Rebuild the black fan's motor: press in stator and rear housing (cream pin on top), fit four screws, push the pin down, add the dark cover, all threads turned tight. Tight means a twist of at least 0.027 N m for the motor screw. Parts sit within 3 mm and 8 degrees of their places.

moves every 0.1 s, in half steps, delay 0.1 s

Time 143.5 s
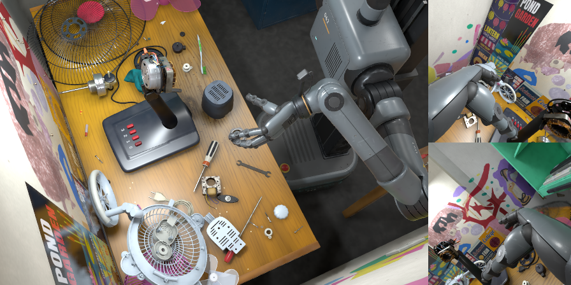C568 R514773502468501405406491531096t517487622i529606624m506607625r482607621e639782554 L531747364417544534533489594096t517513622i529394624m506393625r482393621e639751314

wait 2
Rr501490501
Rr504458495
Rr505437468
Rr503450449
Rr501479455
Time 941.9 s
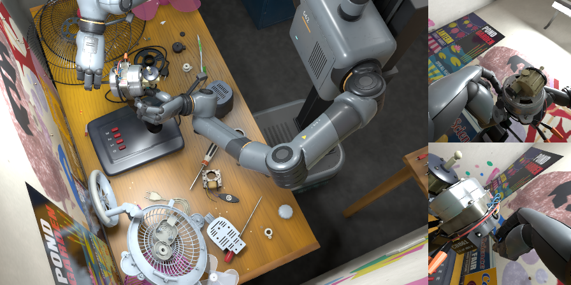C568 R433747389478595479502479402001t517537623i524554624m506555623r486543556e504733477 L459756383406474524513539591005t517469608i525439609m506456575r487459567e557748333

hold
hold
hold
hold
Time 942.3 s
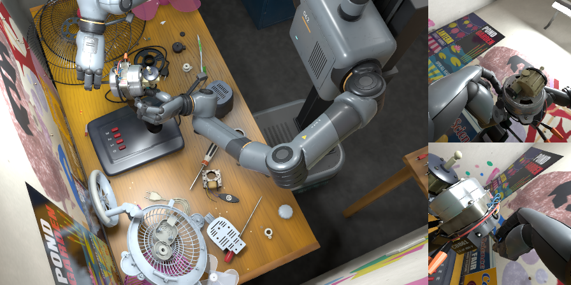C568 R433747389478595479502479402001t517537623i524554624m506555623r486543556e504733477 L459756383406474524513539591005t517469608i525439609m506456575r487459567e557748333

hold
hold
hold
hold
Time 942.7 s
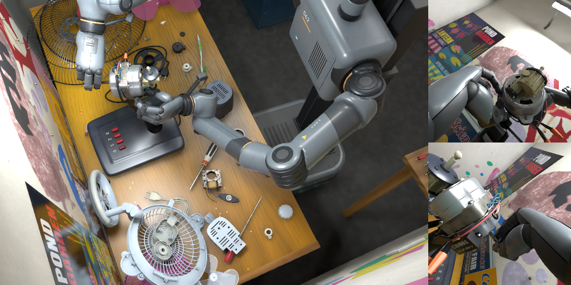C568 R433747389478595479502479402001t517537623i524554624m506555623r486543556e504733477 L459756383406474524513539591005t517469608i525439609m506456575r487459567e557748333

Li500501500
L497500501500494504500t500495500i499505500
L496500502498488508500
Li499505500
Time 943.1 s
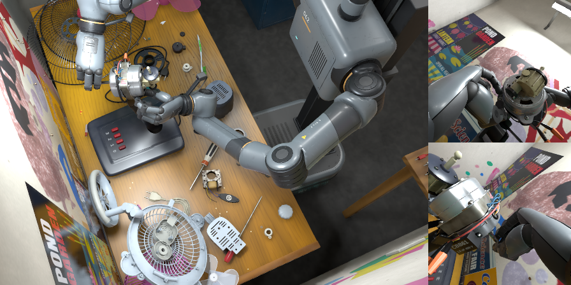C568 R433747389478595479502479402001t517537623i524554624m506555623r486543556e504733477 L459756382406472522509540591001t517466608i525442609m506456575r487459567e556749335

Lt500502499i499505500
Lt501499498i500503498
Lt501491495i499507495m500500498r500500498
Lt503482491i499513490m500500497r500500497
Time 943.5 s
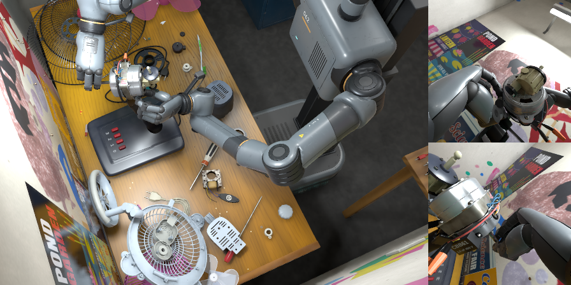C568 R433747389478595479502479402001t517537623i524554624m506555623r486543556e504733477 L459756382406471520507540591000t517465607i525446608m506456575r487459566e556750335

L499500502t503483491i499514490m500500497r500500497
Lt504484492i499515491m500500497r500500497
Lt505483491i499515491m500500497r500500497
Lt506481489i499516489m500500497r500500497
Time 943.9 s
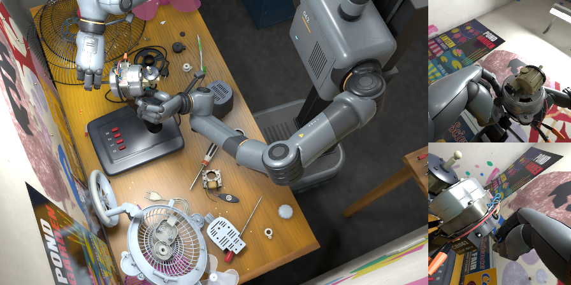C568 R433747389478595479502479402001t517537623i524554624m506555623r486543556e504733477 L459756383406471520507540591000t516462606i524448607m506456570r487459562e556750335

Li499516489m500500497r500500497
L497500501502498501500m500500497
L499502502513498501500m500500497r500499497
L499502502525498501500
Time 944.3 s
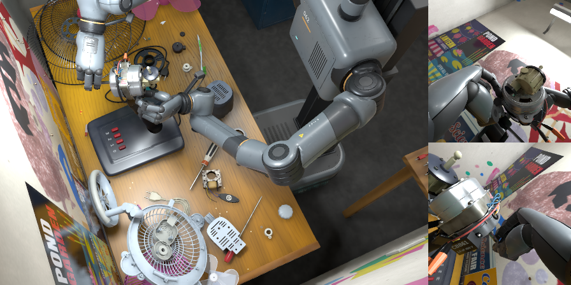C568 R433747389478595479502479402001t517537623i524554624m506555623r486543556e504733477 L459756383406470518506539592000t515462606i524448607m506456567r487459559e555751336

L501502503528498503500m500499498
L501502503521498504500m500499498r500499499
L500500500497500501500
L501498498472502497500
